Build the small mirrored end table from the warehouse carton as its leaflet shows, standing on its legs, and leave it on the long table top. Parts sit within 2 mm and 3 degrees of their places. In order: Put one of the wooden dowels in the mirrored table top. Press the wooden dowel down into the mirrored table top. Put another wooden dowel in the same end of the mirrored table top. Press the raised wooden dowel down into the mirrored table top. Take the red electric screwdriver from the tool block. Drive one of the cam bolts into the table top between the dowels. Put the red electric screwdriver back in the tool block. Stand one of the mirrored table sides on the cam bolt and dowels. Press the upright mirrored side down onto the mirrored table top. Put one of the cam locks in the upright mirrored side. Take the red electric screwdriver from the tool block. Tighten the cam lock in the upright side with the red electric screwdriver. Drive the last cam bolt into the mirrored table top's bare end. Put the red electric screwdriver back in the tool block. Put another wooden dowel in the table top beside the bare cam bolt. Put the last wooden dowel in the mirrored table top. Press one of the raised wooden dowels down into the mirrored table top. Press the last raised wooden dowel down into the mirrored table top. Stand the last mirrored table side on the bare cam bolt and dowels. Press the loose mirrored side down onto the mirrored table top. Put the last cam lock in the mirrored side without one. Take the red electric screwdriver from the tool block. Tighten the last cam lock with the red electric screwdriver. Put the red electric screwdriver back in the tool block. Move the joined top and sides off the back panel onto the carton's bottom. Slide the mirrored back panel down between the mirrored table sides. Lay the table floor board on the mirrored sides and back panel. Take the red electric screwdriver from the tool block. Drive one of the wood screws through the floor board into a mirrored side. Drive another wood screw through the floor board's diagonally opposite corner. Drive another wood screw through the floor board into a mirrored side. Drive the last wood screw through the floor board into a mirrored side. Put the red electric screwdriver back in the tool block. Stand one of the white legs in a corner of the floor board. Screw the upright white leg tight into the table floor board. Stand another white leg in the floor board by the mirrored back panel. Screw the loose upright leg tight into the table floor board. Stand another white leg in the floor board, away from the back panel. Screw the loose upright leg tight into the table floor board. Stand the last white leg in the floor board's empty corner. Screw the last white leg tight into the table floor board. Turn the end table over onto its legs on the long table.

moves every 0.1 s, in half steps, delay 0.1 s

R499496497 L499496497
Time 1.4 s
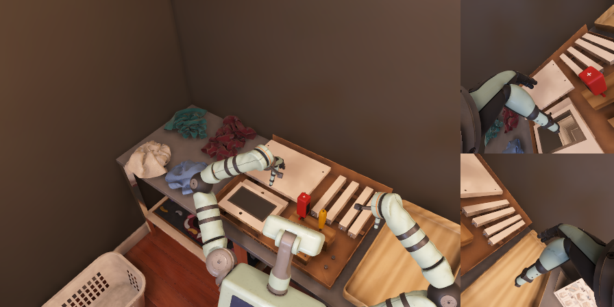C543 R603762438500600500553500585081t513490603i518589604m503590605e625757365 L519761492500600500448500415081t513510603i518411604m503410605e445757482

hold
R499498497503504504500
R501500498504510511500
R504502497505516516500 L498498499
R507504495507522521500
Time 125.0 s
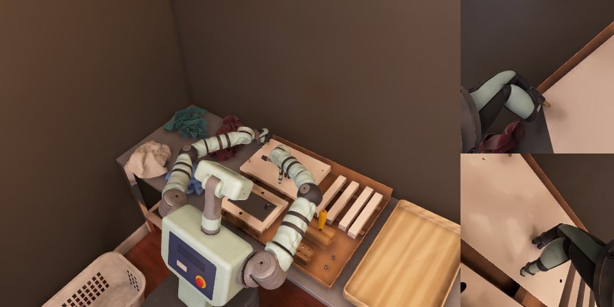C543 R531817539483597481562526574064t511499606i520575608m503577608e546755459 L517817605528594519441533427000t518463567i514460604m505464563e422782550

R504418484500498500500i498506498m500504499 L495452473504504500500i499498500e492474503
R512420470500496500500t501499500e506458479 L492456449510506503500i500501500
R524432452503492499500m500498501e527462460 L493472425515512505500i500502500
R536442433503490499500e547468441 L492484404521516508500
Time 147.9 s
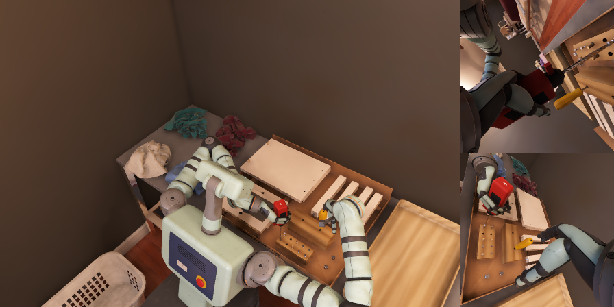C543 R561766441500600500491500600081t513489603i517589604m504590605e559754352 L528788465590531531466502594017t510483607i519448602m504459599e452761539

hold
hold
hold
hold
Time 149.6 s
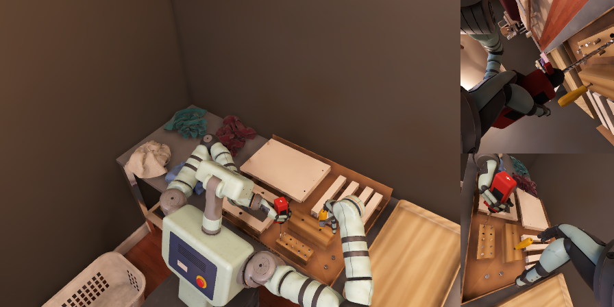C543 R561766441500600500491500600081t513489603i517589604m504590605e559754352 L528784465590531531466502594017t510483607i519448602m504459599e451757539

hold
hold
hold
hold
hold
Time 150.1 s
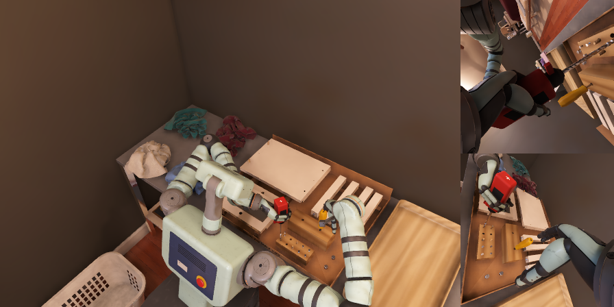C543 R561766441500600500491500600081t513489603i517589604m504590605e559754352 L528784465590531531466502594017t510483607i519448602m504459599e451757539

hold
hold
hold
hold
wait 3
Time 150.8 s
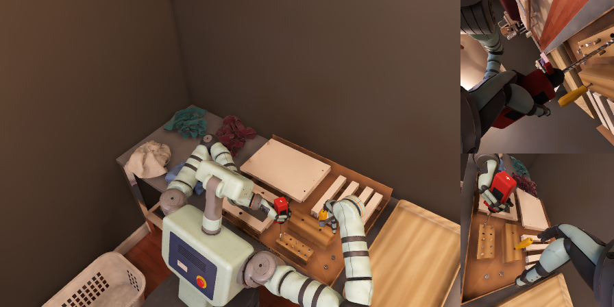C543 R561766441500600500491500600081t513489603i517589604m504590605e559754352 L528784465590531531466502594017t510483607i519448602m504459599e451757539

hold
hold
hold
hold
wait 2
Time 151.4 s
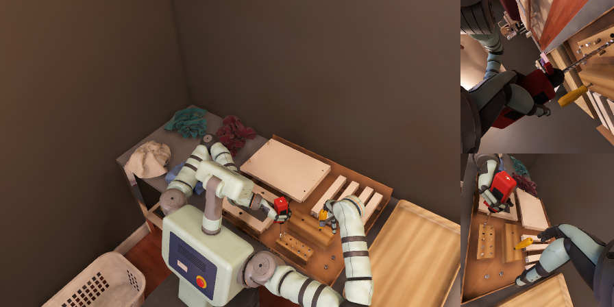C543 R561766441500600500491500600081t513489603i517589604m504590605e559754352 L528784465590531531466502594017t510483607i519448602m504459599e451757539

hold
hold
hold
hold
hold
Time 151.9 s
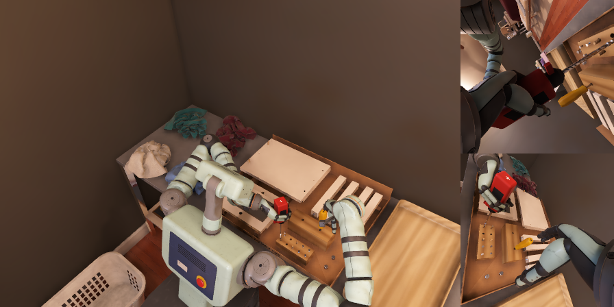C543 R561766441500600500491500600081t513489603i517589604m504590605e559754352 L528784465590531531466502594017t510483607i519448602m504459599e451757539

hold
hold
hold
hold
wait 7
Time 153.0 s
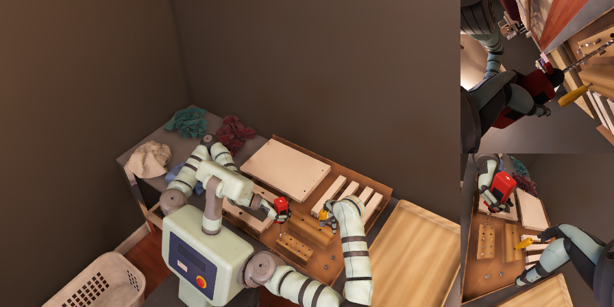C543 R561766441500600500491500600081t513489603i517589604m504590605e559754352 L528784465590531531466502594017t510483607i519448602m504459599e451757539

hold
hold
hold
L497490501
L495482506500498500500e488480501
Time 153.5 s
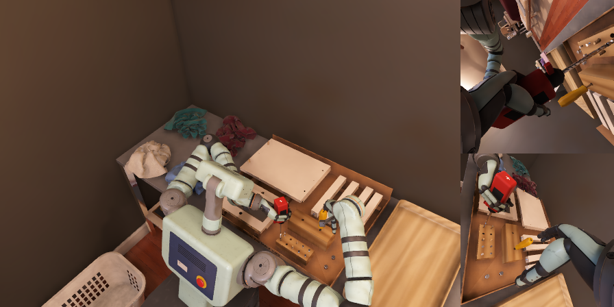C543 R561766441500600500491500600081t513489603i517589604m504590605e559754352 L528784465590531531466502594017t510483607i519448602m504459599e451757539

L493474523500496500500
L489470544499492502500
L486468569499488502500
L483468588500484500500
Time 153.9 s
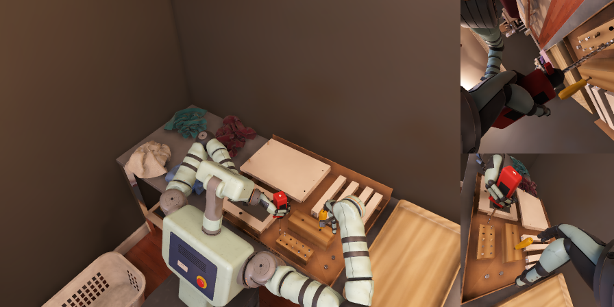C543 R561766441500600500491500600081t513489603i517589604m504590605e559754353 L527779471589531534463502593017t510483607i519448602m504459599e445752540

L483468597500482500500
L482470598500482500500
L482472598502482501500
L482476598502480501500
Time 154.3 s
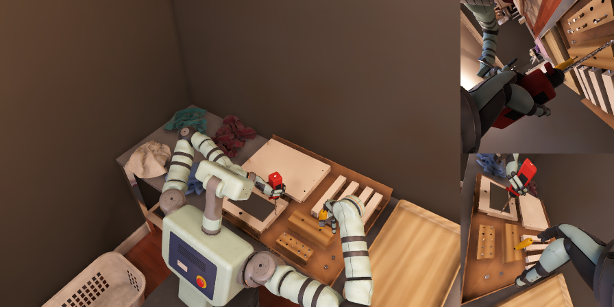C543 R561766441500600500491500600081t513489603i517589604m504590605e559754353 L524773492584531545452502588017t510483607i519448602m504459599e426749545

L484476599500480500500e432490498
L483480601499482502500e435494497
L482482600500482500500e443496494
L482484600500480500500
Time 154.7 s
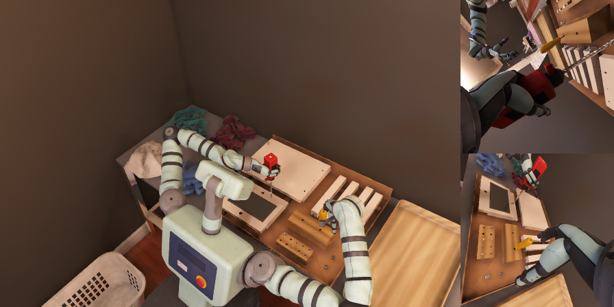C543 R561766441500600500491500600081t513489603i517589604m504590605e559754352 L520769514577531556441502581017t510483607i519448602m504459599e410747544

L483486601500480500500
L483490601500480500500
L483492601500480500500
L483494601500482500500
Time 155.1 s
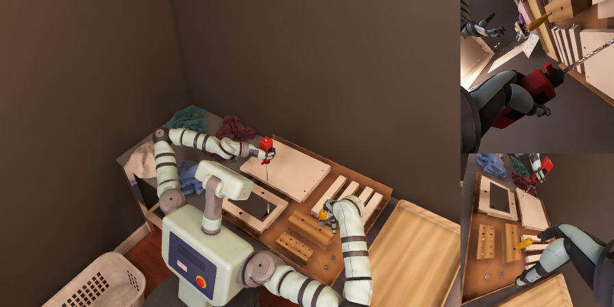C543 R561766441500600500491500600081t513489603i517589604m504590605e559754352 L516767538568531567430502571017t510483607i519448602m504459599e400748543

L482498598500482500500
L482500600499480502500
L483502601499480502500
L484504599500482500500
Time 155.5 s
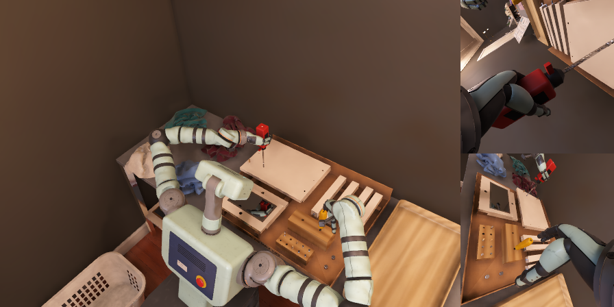C543 R561766441500600500491500600081t513489603i517589604m504590605e559754352 L512767564557531576419502559017t510483607i519448602m504459599e396749542

L482508598500482500500
L483508597500480500500e515504505
L485510589500482500500e521502506
L488514574500486500500e521508508
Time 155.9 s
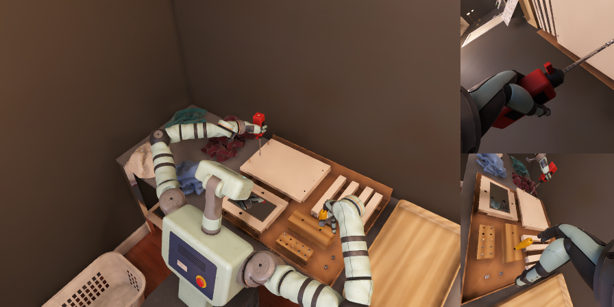C543 R561766441500600500491500600081t513489603i517589604m504590605e559754352 L509770587546531583412502548017t510483607i519448602m504459599e398750543

L490520551500490500500e520514510
L496524527502494501500e513518509
L498518508
L498512499
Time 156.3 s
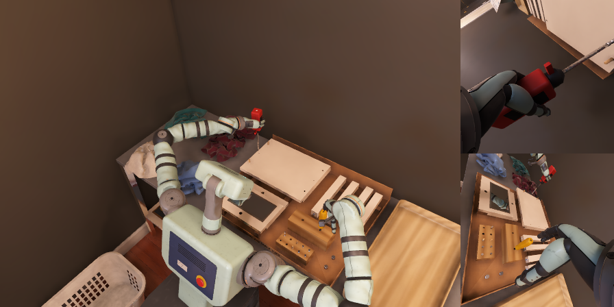C543 R561766441500600500491500600081t513489603i517589604m504590605e559754352 L507775597541531586409502542017t510483607i519448602m504459599e400752545

hold
L498498495498500499500
hold
hold
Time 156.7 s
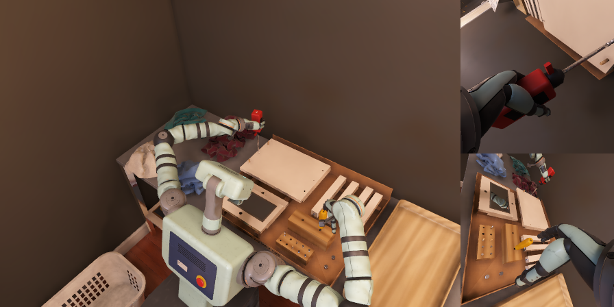C543 R561766441500600500491500600081t513489603i517589604m504590605e559754352 L507777597540531586409502542017t510483607i519448602m504459599e400754545

hold
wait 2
L501496494
hold
hold
